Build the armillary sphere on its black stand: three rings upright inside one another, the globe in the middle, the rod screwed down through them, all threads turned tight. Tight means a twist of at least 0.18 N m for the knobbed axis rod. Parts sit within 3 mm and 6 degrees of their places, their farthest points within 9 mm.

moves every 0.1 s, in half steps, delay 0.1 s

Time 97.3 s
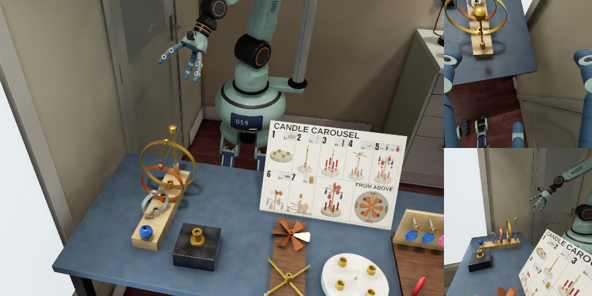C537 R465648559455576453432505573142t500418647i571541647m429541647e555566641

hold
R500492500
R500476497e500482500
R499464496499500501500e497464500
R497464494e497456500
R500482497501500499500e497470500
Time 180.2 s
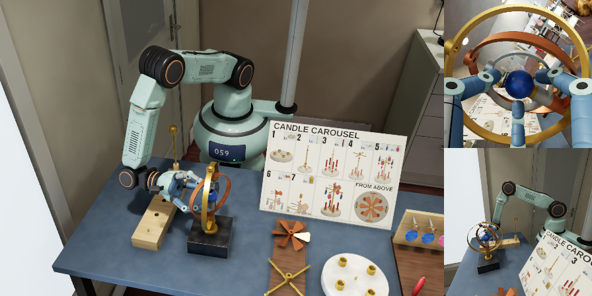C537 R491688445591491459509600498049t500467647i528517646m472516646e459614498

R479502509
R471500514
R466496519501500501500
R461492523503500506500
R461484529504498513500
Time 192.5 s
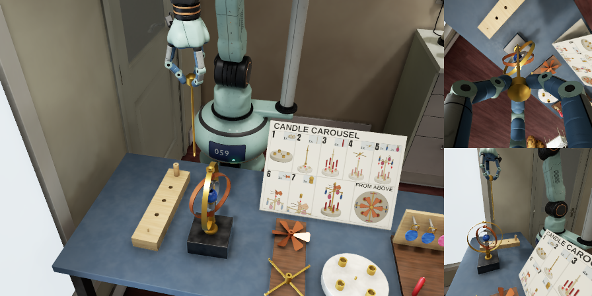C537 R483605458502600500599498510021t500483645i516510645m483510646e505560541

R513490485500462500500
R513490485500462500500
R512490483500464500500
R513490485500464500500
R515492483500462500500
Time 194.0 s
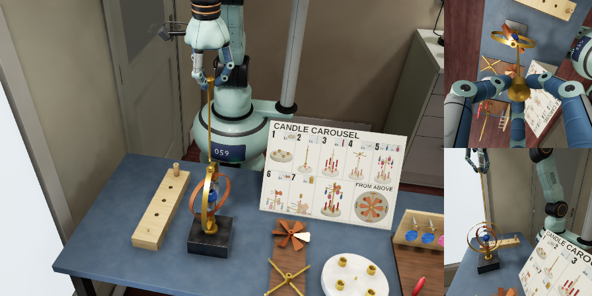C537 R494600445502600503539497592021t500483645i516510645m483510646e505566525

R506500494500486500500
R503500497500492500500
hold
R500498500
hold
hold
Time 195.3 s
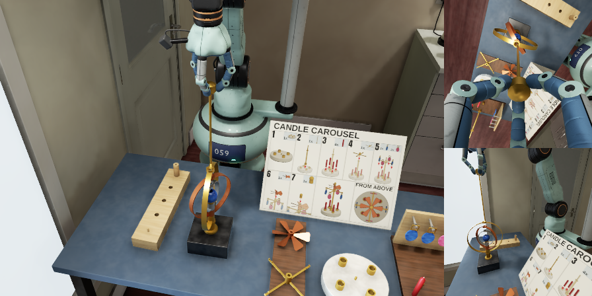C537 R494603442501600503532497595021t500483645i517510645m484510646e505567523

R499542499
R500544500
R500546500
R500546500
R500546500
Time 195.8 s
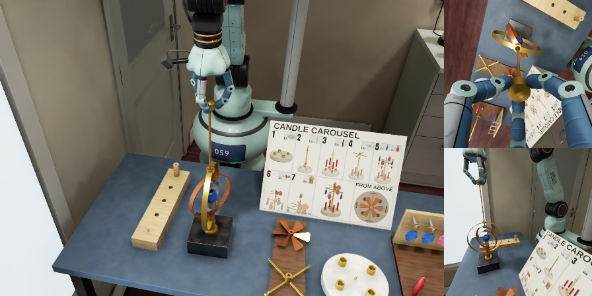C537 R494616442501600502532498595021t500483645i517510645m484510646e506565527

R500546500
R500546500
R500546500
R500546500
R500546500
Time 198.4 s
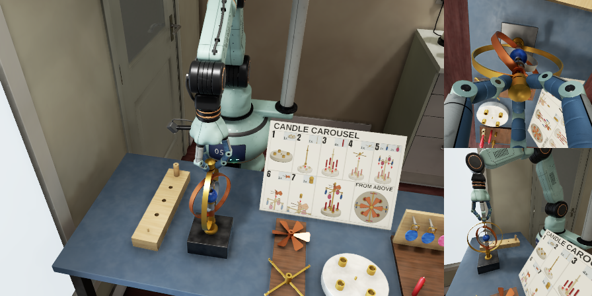C537 R494659443501600502561498579022t500483645i517511645m484510646e505567523

R497506497501614501500t499515493i476487486m524485484
R497506497501614501500t499514494i477487487m523486485
R497506497501612501500t499513494i478488487m522486485
R497506497501612501500t499513494m521486486
R497506497503614500500t499513494i478489488
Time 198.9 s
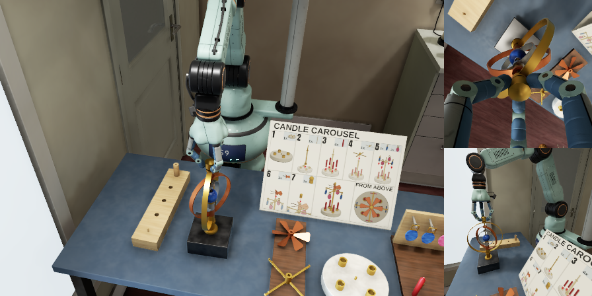C537 R494659443501600501597500477022t500482646i518510646m484511645e505567524

R499506499503612500500t499513494m520487487
R499506499501614501500
R499506499501612501500i478491488m519487488
R499506499501612501500
R500506497501612501500
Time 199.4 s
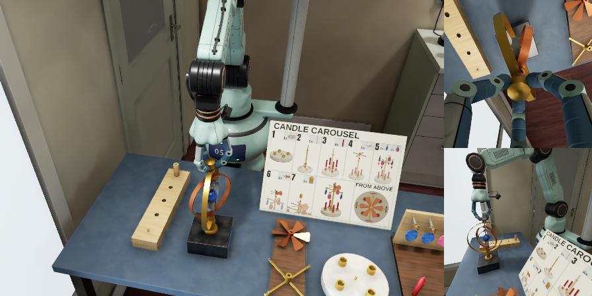C537 R494659443501600502529501404022t500481646i518509646m484510645e505567524

R500506497501614501500m519488489
R500506497501614501500
R500506497501610501500
R500506497501614501500i480492490
R500506497501614501500
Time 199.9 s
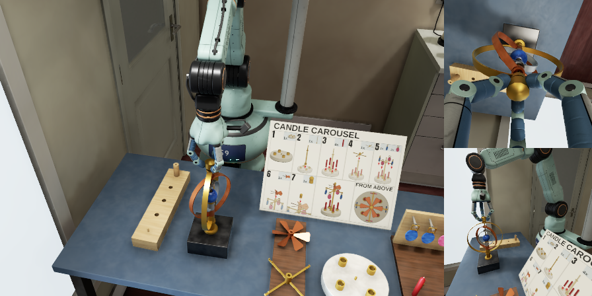C537 R494659443501600502441502420023t500481646i517509645m483509645e505567523

R502506496501614501500
R502506496501614501500
R502506496501612501500
R499506496501614501500
R499506496501614501500i483490491m522489488
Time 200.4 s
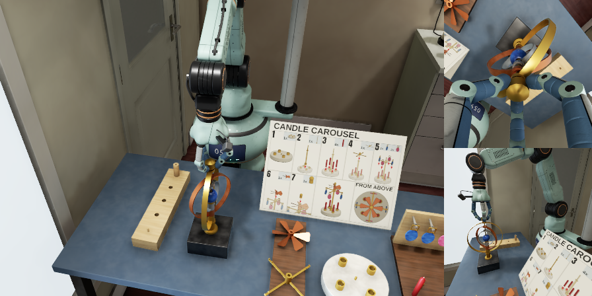C537 R494659443501600502402501522023t500481646i516511645m482509646e505567523

R499506496501612501500
R499506496501614501500
R499506496501614501500i483489490m522489487
R499506496501606501500
R499506496501568501500
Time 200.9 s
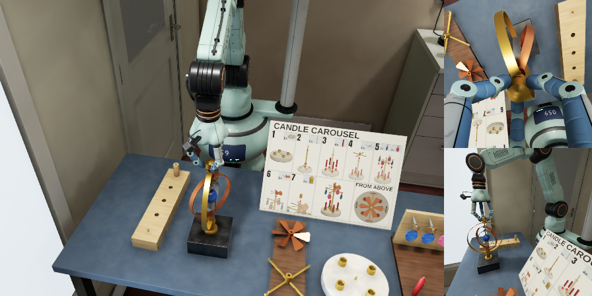C537 R494659443502600502469499595023t500482646i516511645m482510646e505567523

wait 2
Rt499512494i483487490
Rt499509496i487490493m517491491
Rt500503499i495497498m506497498
R499506496500502500500t500499500i501501500m499500500
Rt500497500i503501500m498501500
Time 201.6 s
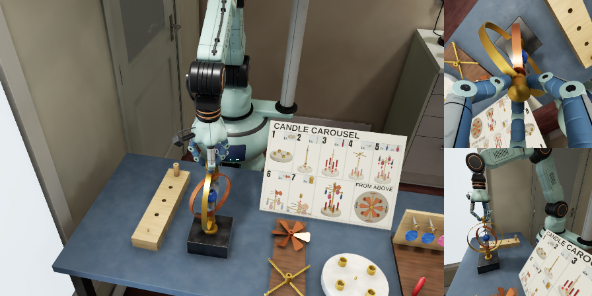C537 R494659442502600502488499599025t500482646i517512646m481511646e505567523

R500504497t500494500i504502500m496502500
Rt500492501i506502501m495502500
R500498500500492500500i506502501m495502500
R499496501500454500500i503500500m498501500
R500496503500412500500i501499500
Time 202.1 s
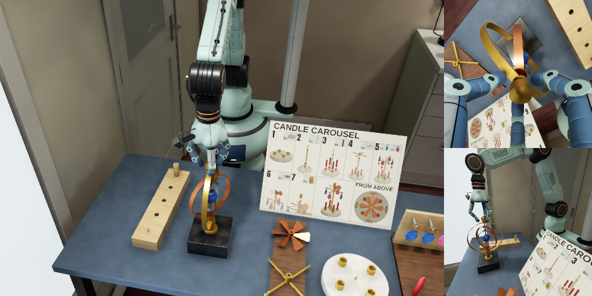C537 R494659442501600502475499597039t500474647i524514646m475514646e505567523

R501498504499392499500t500499500i500499500
R501498504499390499500
R500498503499388499500
R501498501499388499500
R501498501499390499500
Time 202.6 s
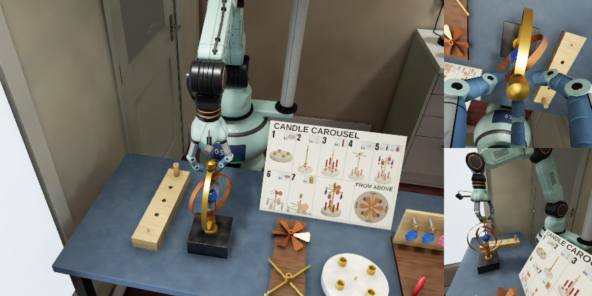C537 R494658443501600502404500529039t500473647i524514646m476514646e505567524

R500498503499388499500
R500500503499390499500
R501500501499390499500
R500500500499388499500
R500500500499390499500
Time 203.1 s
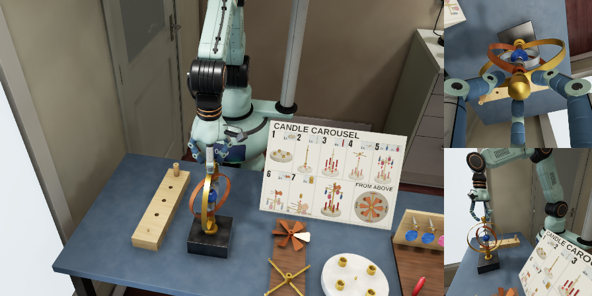C537 R495658443501600502426502433039t500473647i524514646m476514646e505566524

R500500500499388499500
R500500500499388499500
R500500500499390499500
R500500500499386499500
R499500499500390500500
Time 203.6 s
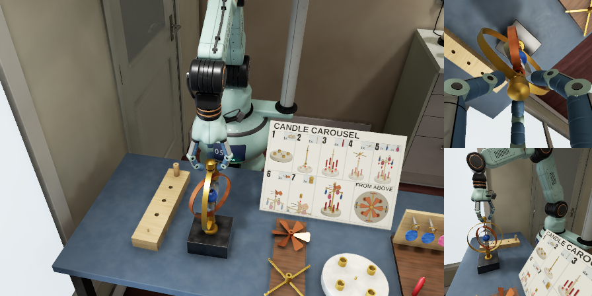C537 R495658443502600502521501402039t500473647i524514646m476514646e505566524

R499500499500388500500
R501500499499388499500
R501500501499390499500
R501500501499388499500
R500500500499388499500
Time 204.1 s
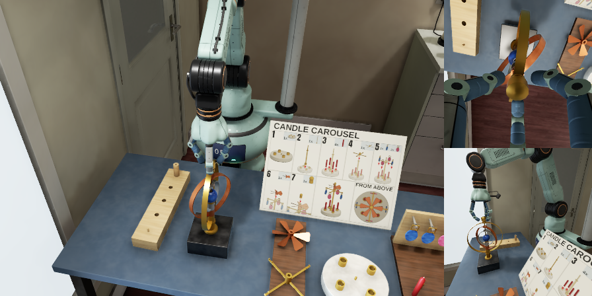C537 R495658443501600502595499469039t500473647i524514646m476514646e505567524

R500500500499390499500
R500500500499388499500
R500500500499388499500
R500500500499388499500t500505500i496498500m504498500
R500500500499388499500
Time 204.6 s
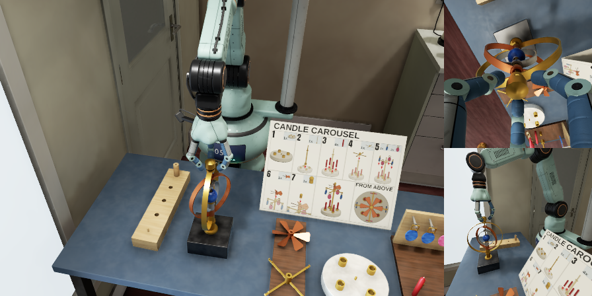C537 R495658443501600502575498566038t500474647i523513646m476513646e505567524

R500500500499396499500t500505500m504498500
R500500500499434499500t500505500i496498500m504498500
R500500500500476500500t500501500i496498500m504498500
Ri496498500m504498500
Ri496498500m504498500
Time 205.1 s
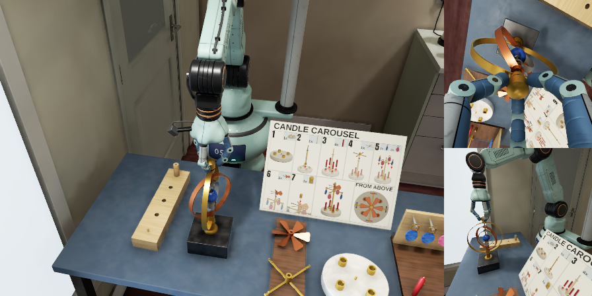C537 R495658443501600502534497594027t500478647i518510647m482510647e505567524

Rt500502500i499499500m501500500
R500500500500510500500t500509497i492495496m508496496
R500500500500548500500t500515494i485491492m515491492
R500500500501588501500t500518491i479489488m520488488
R500500500501608501500i480489488m519488489
R500500500501610501500
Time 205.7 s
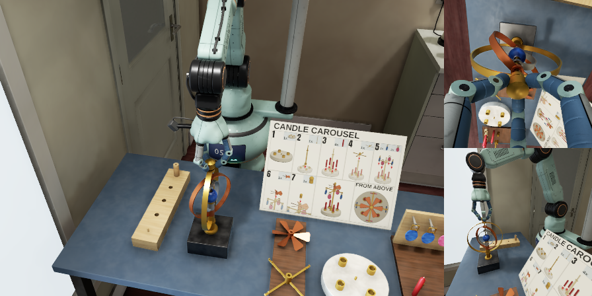C537 R495658443501600502571497570023t500480646i517510646m484510646e505567524

R500500503501610501500
R501500501501610501500
R501500501501612501500
R500500503501614501500
R500500503501610501500
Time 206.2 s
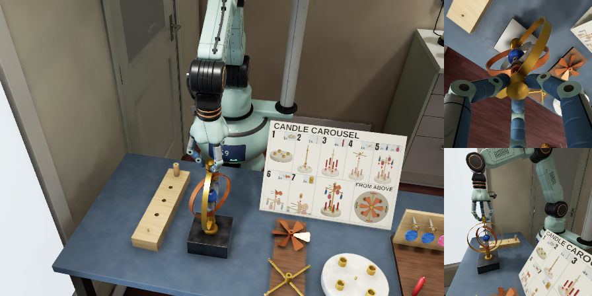C537 R495658443501600502596499474023t500480646i516510646m483510646e505566524

R500500503503610500500
R500500503503612500500
R501500501503610503500
R501500501503610503500
R500500503503610500500
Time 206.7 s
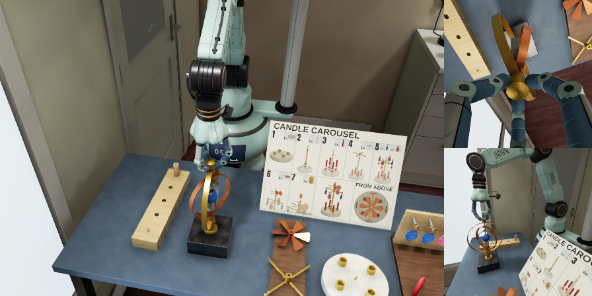C537 R494658443501600502527502404023t500480646i516510646m483510646e506567524

R500500503501612499500
R501500501501610501500
R501500501501612501500
R501500501503610500500
R501500501503612500500
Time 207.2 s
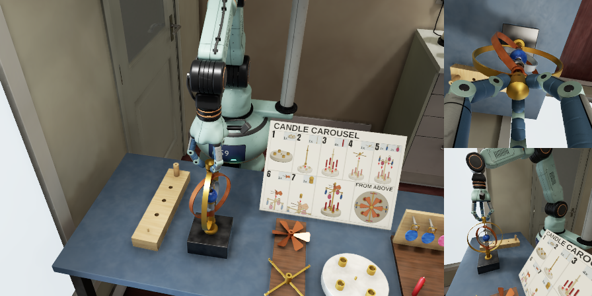C537 R494658443501600502430502428023t500480646i516510646m484510646e505567524

R501500501501610501500
R503500503501610501500
R501500501501612501500
R501500501501612501500
R501500501500612500500
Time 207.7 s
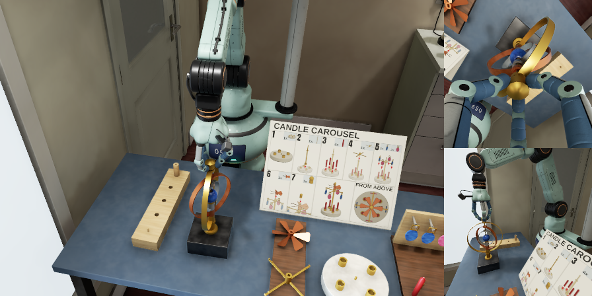C537 R494658443501600502403500523023t500480646i516510646m484510646e505567524

R501500501500612500500
R501500501501610501500
R501500501501610501500
R501500501501604501500
R501500501500568500500
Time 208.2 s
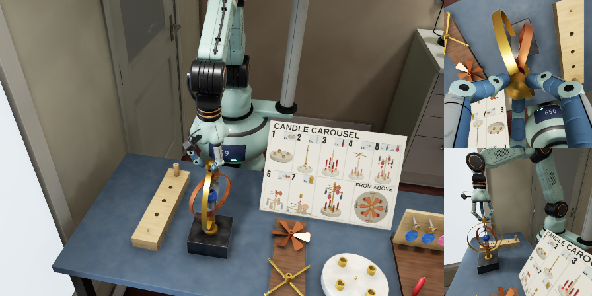C537 R494658443501600502470498595023t500480646i517510646m484510646e505567524

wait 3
Rt500508497i490494495m509494495
R500500500500500500500t500499500i499500500m501500500
Rt500498500i502501500m498501500
Rt500496500i503502500m497502500
Rt500494500i505503500m494504500
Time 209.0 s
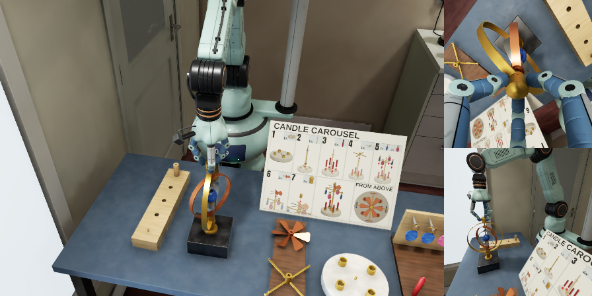C537 R495658443501600502490498599028t500477647i519510646m482511646e505567524

R500500500500492500500i506504500m494503500
R500500500500454500500t500497500i504503500
R501500501499412499500
R501500501499392499500
R500500500499390499500
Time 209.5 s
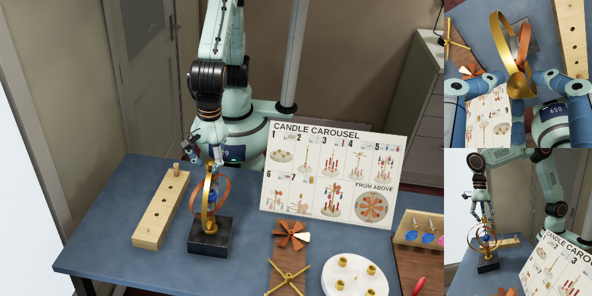C537 R495658444501600502448499586039t500472647i524514646m476514646e505567524

R500500500499390499500
R500500500499388499500
R500500500499388499500
R500500500499388499500
R500500500499388499500
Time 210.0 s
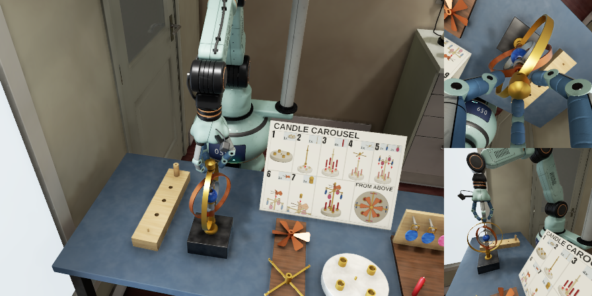C537 R495658444501600502401501488039t500472647i524514646m476514646e505566524

R500500500499390499500
R500500500499388499500
R500500500499390499500
R499500499499388499500
R499500499499386499500
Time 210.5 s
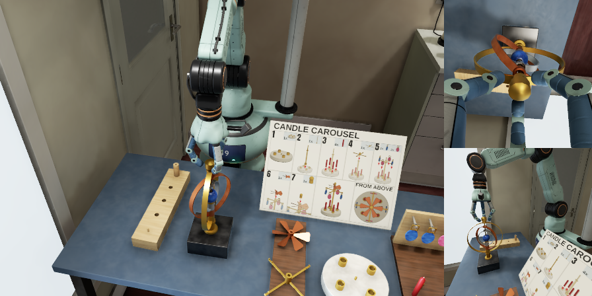C537 R495658444501600502451502413039t500472647i524514646m476514646e505566524

R500500500499390499500
R500500500499388499500
R500500500500388500500
R500500500500388500500
R500500500499388499500
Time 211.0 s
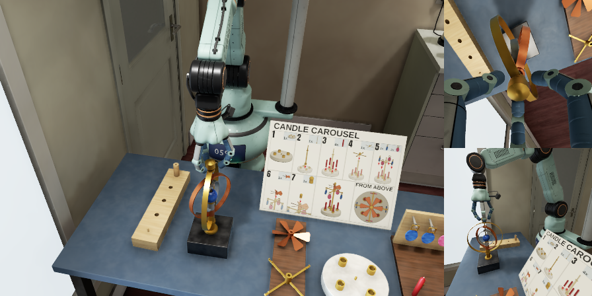C537 R495658443501600502551501414039t500472647i524514646m476514646e505567524

R500500500499388499500
R500500500499388499500
R501500501499390499500
R500500500499388499500
R500500500499390499500
